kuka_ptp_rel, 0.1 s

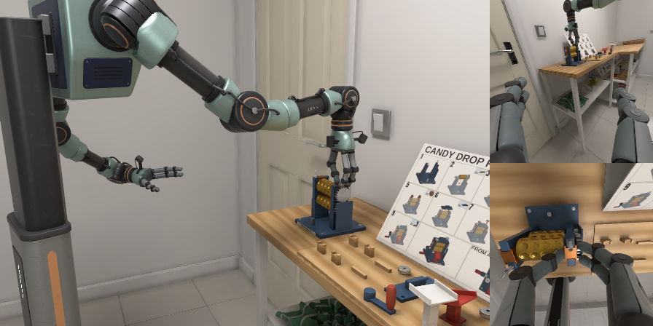R joints 43 13 55 8 -99 98, 617 -364 1008, -1 -3 -100, -27 -96 3, 20, tips 0 -18 145, 12 19 146, -12 19 147. L joints -12 24 64 -54 79 132, 373 225 931, 44 -90 -2, -88 -43 -19, 126, tips 0 75 145, 12 -74 147, -12 -74 147. Torso joints 886. Base. Camera -316 -1098 1339, 60 76 -23, 78 -62 -2

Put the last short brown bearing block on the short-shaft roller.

R: GRIP(23.8)
R: SET_thumb({thumb_x 0.0, thumb_y -1.8, thumb_z -0.3})
